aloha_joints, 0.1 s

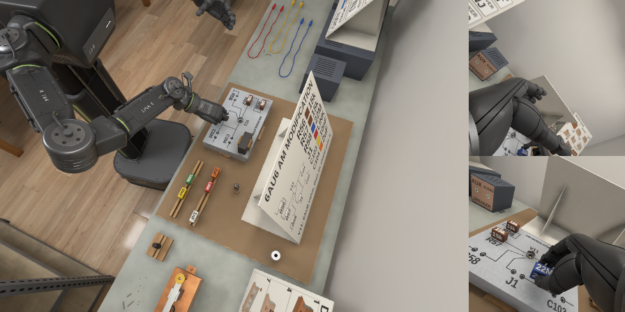R joints 85 46 -109 116 26 -59 111, 541 -111 104, 18 28 -94, 98 -17 14, 11, tips 12 24 104, 21 48 106, 5 49 105, -8 35 47, -18 35 43. L joints 28 54 -32 131 39 -24 128, 492 84 327, 17 -98 12, -97 -14 19, 81, tips 13 10 103, 18 -89 104, 3 -89 105, -11 -90 102, -24 -88 86. Torso joints 767. Base. Camera 714 -563 820, -12 40 -91, 97 23 -2
[0.491, 0.946, -0.553, 2.286, 0.683, -0.423, 2.235, 1.00, 0.013, 0.010, 0.103, 0.018, -0.089, 0.104, 0.003, -0.089, 0.105, -0.011, -0.090, 0.102, -0.024, -0.088, 0.086, 1.492, 0.801, -1.894, 2.029, 0.448, -1.021, 1.932, 0.14, 0.012, 0.024, 0.104, 0.021, 0.048, 0.106, 0.005, 0.049, 0.105, -0.008, 0.035, 0.047, -0.018, 0.035, 0.043, 0.767, 0.000, 0.000, 0.000]

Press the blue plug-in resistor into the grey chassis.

[0.491, 0.947, -0.552, 2.287, 0.683, -0.422, 2.235, 1.00, 0.013, 0.010, 0.103, 0.018, -0.089, 0.104, 0.003, -0.089, 0.105, -0.011, -0.090, 0.102, -0.024, -0.088, 0.086, 1.469, 0.593, -1.853, 1.919, 0.476, -1.106, 1.974, 0.00, 0.015, 0.038, 0.100, 0.018, 0.041, 0.103, 0.004, 0.043, 0.102, -0.009, 0.035, 0.047, -0.018, 0.035, 0.043, 0.767, 0.000, 0.000, 0.000]
